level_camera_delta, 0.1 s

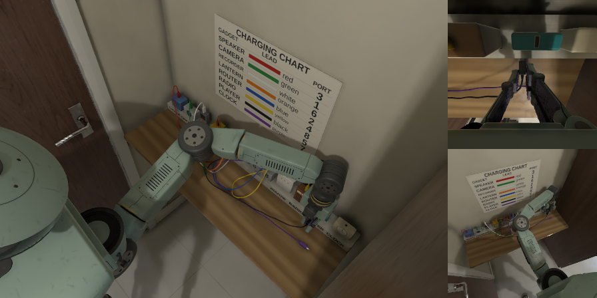R 270 911 431, -2 100 -2, 70 0 -71, 13. Base. Camera 960, 1 79 62, 100 -1 0

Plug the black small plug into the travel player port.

R506492507505500494496 B500500500
